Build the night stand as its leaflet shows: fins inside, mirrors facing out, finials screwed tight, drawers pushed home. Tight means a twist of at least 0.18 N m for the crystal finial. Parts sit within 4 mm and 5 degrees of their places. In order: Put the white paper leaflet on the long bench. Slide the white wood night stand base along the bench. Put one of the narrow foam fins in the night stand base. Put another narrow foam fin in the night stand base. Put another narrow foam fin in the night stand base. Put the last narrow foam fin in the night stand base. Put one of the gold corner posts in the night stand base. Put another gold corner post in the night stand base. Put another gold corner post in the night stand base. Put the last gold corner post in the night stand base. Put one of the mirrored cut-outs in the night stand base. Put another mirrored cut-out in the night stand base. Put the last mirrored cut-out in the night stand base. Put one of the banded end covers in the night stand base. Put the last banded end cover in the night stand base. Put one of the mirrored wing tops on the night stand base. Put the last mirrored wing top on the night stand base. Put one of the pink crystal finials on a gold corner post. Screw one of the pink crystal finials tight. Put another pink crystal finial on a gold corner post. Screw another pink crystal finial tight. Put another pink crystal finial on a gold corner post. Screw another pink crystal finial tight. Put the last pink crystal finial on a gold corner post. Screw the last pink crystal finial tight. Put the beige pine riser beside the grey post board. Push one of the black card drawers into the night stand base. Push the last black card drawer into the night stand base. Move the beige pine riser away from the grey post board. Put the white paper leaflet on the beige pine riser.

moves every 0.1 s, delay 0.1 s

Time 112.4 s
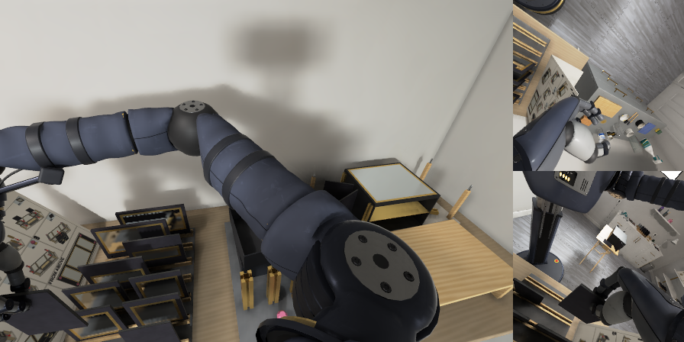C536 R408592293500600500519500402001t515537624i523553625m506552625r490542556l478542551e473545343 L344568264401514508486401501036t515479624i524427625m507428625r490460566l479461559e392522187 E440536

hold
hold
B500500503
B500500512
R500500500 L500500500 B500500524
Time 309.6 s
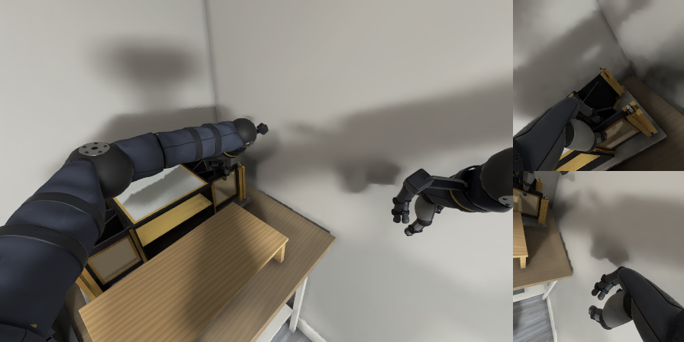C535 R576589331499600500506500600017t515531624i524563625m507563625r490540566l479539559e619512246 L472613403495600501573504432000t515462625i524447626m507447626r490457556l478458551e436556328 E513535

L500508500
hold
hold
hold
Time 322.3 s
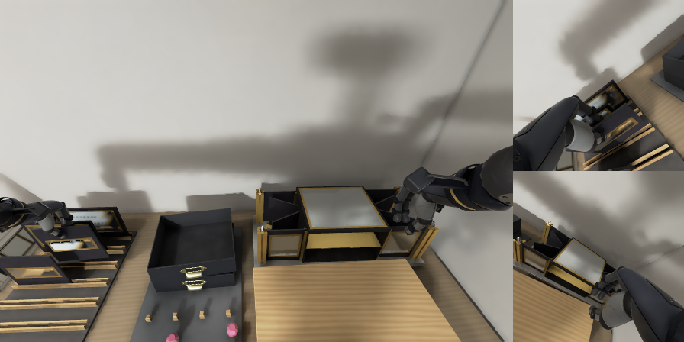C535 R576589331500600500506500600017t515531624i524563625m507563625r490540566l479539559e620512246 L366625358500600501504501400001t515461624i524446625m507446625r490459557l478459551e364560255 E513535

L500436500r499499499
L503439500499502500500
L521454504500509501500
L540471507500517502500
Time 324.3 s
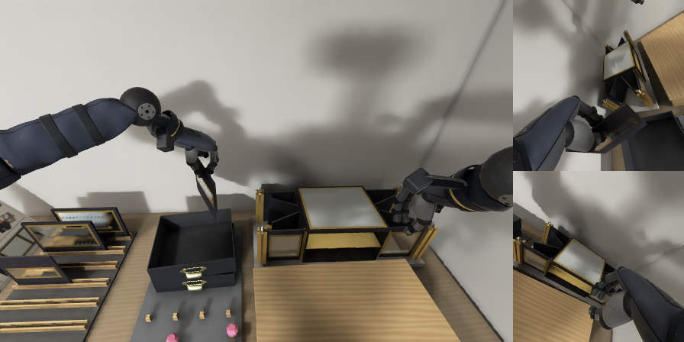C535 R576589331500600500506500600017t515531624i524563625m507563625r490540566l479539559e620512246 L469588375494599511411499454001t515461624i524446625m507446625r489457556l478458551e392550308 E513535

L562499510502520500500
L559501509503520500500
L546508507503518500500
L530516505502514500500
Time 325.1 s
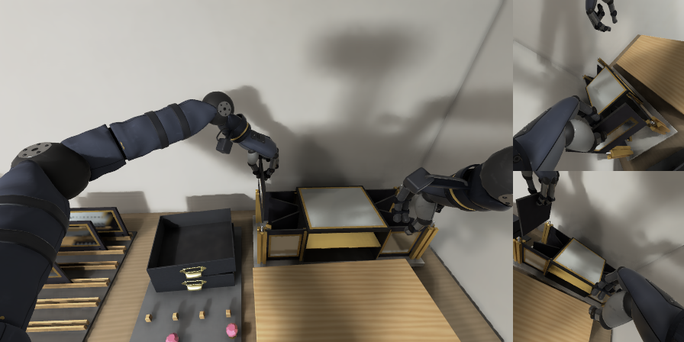C535 R576589331499600500506500600017t515531624i524563625m507563625r490540566l479539559e619512246 L504596381499599517400499496001t515461624i524446625m507446625r489457556l478458551e420553324 E513535

hold
hold
L499502499501500499500
L499504499502501499500
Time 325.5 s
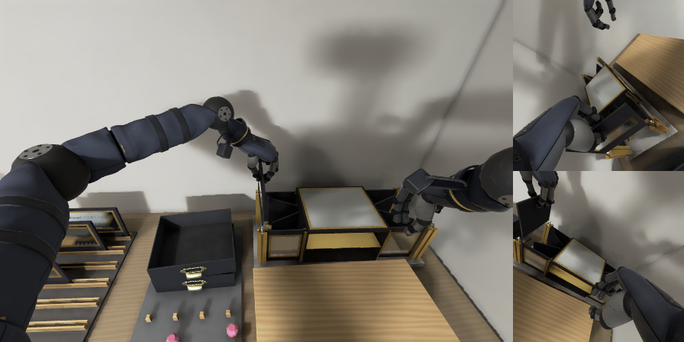C535 R576590331499600500506500600017t515531624i524563625m507563625r490540566l479539559e619512246 L504597381499598517400500496001t515461624i524446625m507446625r489457556l478458551e419554324 E513535

L499505499502502500500
L500505498502502500500
L501506498502501500500
L501505498502501500500
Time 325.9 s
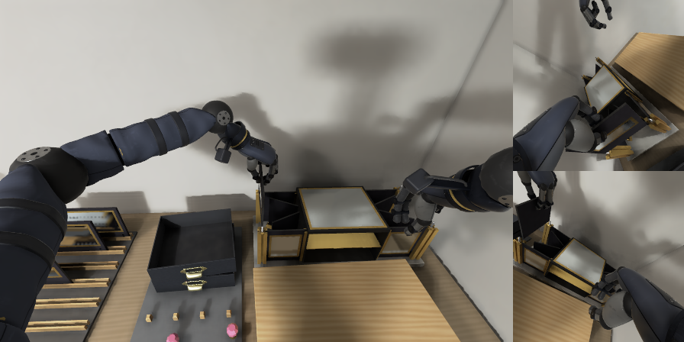C535 R576589331499600500506500600017t515531624i524563625m507563625r490540566l479539559e620512246 L504599381500598520400500499001t515461624i524446625m507446625r489457556l478458551e418556324 E513535

L500503497
L500502496
L500502500496500500500
L499504506492500500500
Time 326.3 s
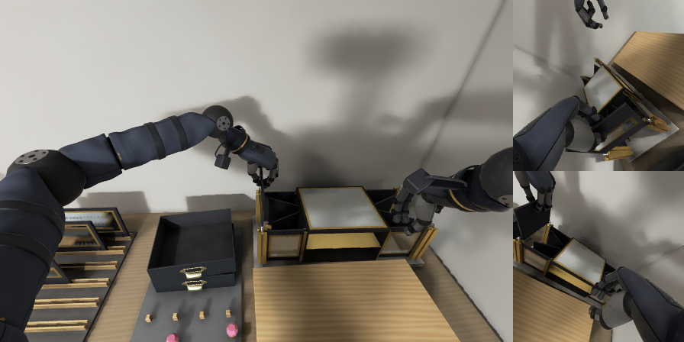C535 R576589331499600500506500600017t515531624i524563625m507563625r490540566l479539559e620512246 L504601379500598521400500499001t515461624i524446625m507446625r489457556l478458551e418556324 E513535

L500505510491500500500
L500506510492500499500
L500506507494500499500
L499507504497500500500
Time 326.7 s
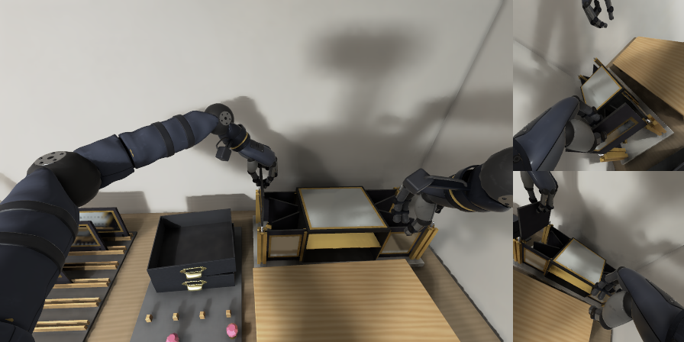C535 R576590331499600500506500600017t515531624i524563625m507563625r490540566l479539559e619512246 L504603383501600509400501499001t515461624i524446625m507446625r489457556l478458551e424559326 E513535

L500507503498500500500
L500506503498500500500
L500504503
hold
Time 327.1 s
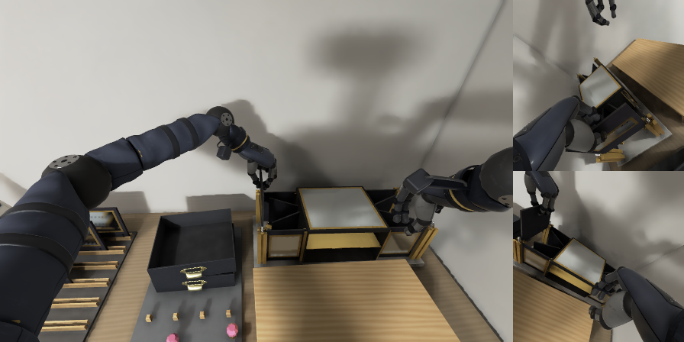C535 R576589331499600500506500600017t515531624i524563625m507563625r490540566l479539559e620512246 L504606384501600505400501499001t515461624i524446625m507446625r489457556l478458551e426560327 E513535

hold
hold
hold
L500505500
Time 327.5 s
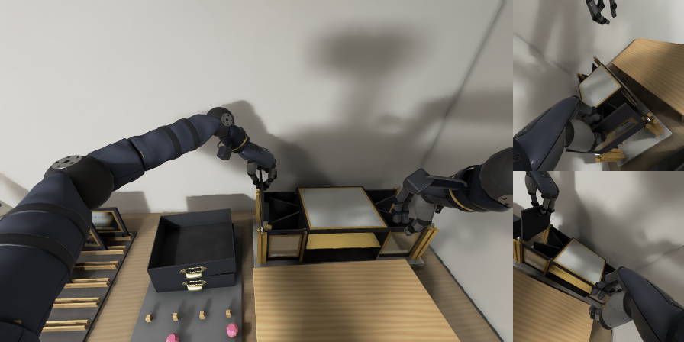C535 R576589331499600500506500600017t515531624i524563625m507563625r490540566l479539559e620512246 L504606384501600505400501499001t515461624i524446625m507446625r489457556l478458551e426560327 E513535

L500512500499501500500
L500518501t502490497
L500522501e502507500
L499528500
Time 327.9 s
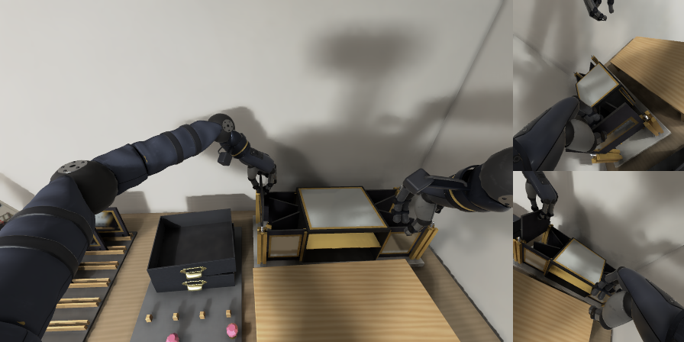C535 R576589331499600500506500600017t515531624i524563625m507563625r490540566l479539559e619512246 L504613385501600504400501500001t516461624i524445625m507446625r489457556l478458551e427563327 E513535

L500533500
L500535500
L500535500
L500530500
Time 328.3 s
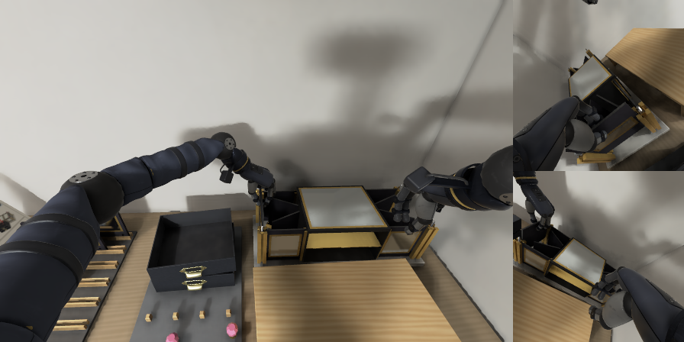C535 R576589331499600500506500600017t515531624i524563625m507563625r490540566l479539559e620512246 L504627385501600504400501500001t516461624i524445625m507446625r489457556l478458551e429570326 E513535

L500525499
L500519500
L500515500
L500508500
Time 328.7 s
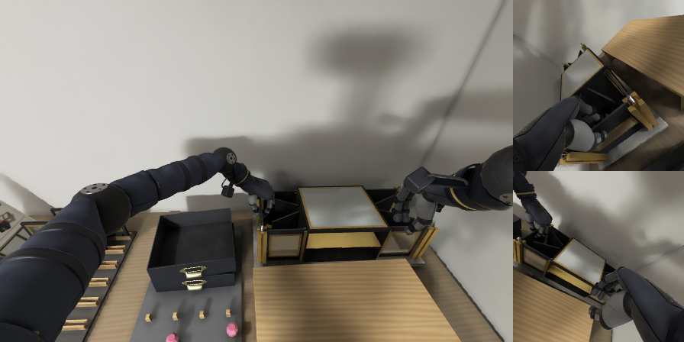C535 R576589331499600500506500600017t515531624i524563625m507563625r490540566l479539559e620512246 L504636385501600504400501500001t516461624i524445625m507446625r489457556l478458551e430575326 E513535

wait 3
Lt501495498i500502499m500502499
Lt501500500i500499500m500501500
Lt500501500i500498500m500498500
Lt500503500i500497500m500497500
Lt500504500i500496500m500496500
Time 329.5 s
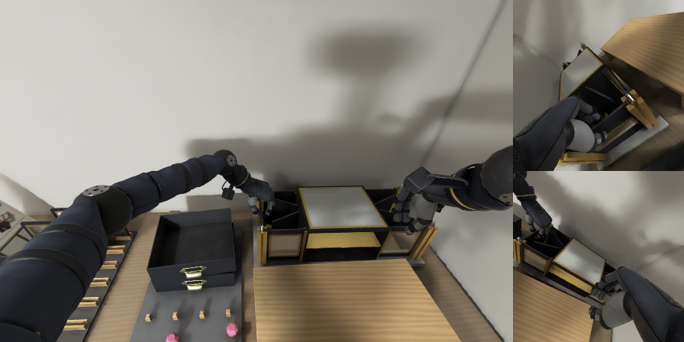C535 R576589331499600500506500600017t515531624i524563625m507563625r490540566l479539559e619512246 L504637385501600504400501500004t516463625i524444625m507445625r489457556l478458551e430576325 E513535

Lt500506500i500494500m500493500r500501502l500501501
Lt499505500r501503503l501502505
Lr500502506l500501503
Lr500501504l501501505
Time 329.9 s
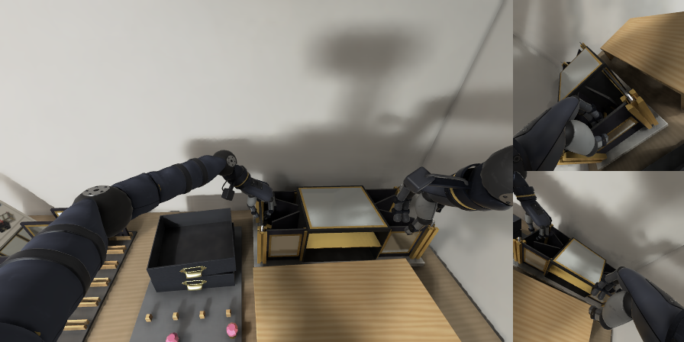C535 R576589331499600500506500600017t515531624i524563625m507563625r490540566l479539559e619512246 L504637385501600504400501500015t516468625i524438625m507438625r490459558l478459553e431576325 E513535

Ll501501504
L500496500r500500502e499495500
L500488500r500500502l500500502e498491501
L500479500r500500502e496488501
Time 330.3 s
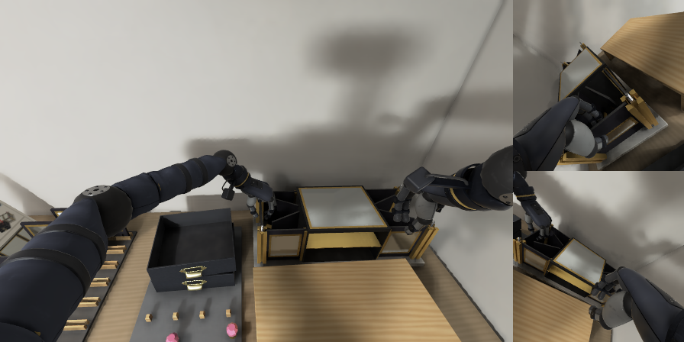C535 R576589331499600500506500600017t515531624i524563625m507563625r490540566l479539559e620512246 L504636384501600504400501500017t515469624i524437625m507437625r490460563l479461558e430574326 E513535

L500472500r500500502l500500501e494484501
L499472500r500500502
L500476500
L500484499
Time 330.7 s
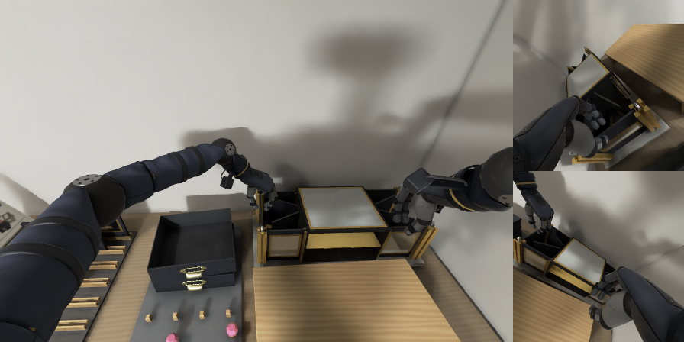C535 R576589331499600500506500600017t515531624i524563625m507563625r490540566l479539559e619512246 L504627385501600505400501500017t515469624i524437625m507437625r490460565l478461559e428569326 E513535

L500493500
hold
hold
hold
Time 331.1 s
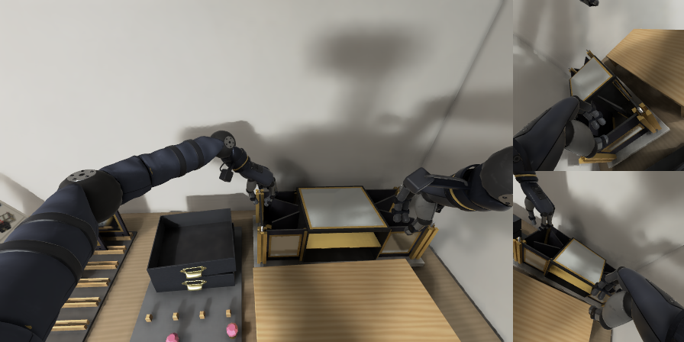C535 R576589331499600500506500600017t515531624i524563625m507563625r490540566l479539559e620512246 L504622385501600504400501500017t515469624i524437625m507437625r490460566l478461559e428567326 E513535

R500498500 L500498500
R500492500e500491500 L500492500e500492500
R500483500e500482500 L500483500e500483500
R500476499e499477500 L500476499e499478500
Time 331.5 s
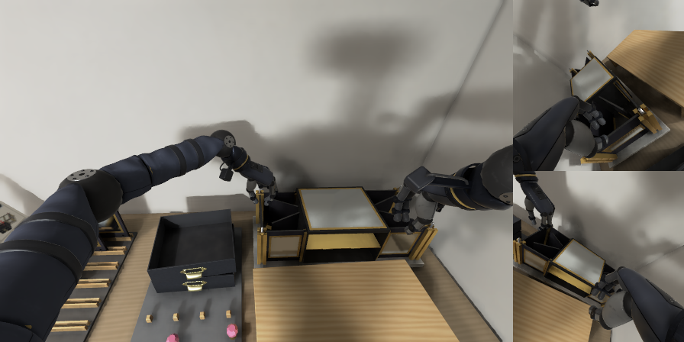C535 R576589331499600500506500600017t515531624i524563625m507563625r490540566l479539559e619513246 L504622385501600504400501500017t515469624i524437625m507437625r490460566l478461559e428568326 E513535

R499474499e499477498 L500474499e499477500
R500478499e500479499 L499477499e499479500
R500479500e500479500 L499479500e500479500
R500479500e500479500 L500480500e500479500
